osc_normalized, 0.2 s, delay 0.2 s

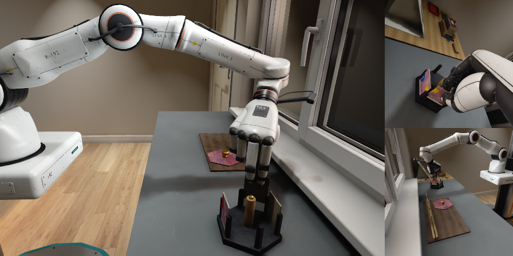R 720 -98 841, -7 -6 -100, -50 -86 8, 0, tips 22 57 176, 33 76 178, 9 77 178, -14 61 79, -31 60 72. Base. Camera 511 -611 1145, 7 94 -32, 100 -7 2

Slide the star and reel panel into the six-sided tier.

[0.000, -0.001, -0.043, 0.002, -0.006, 0.000, 1.00, 0.000, 0.000, 0.000, 0.000, 0.000, 0.000, 0.000, 0.000, 0.000, 0.000, 0.000, 0.000, 0.000, 0.000, 0.000, 0.000, 0.000, 0.000]
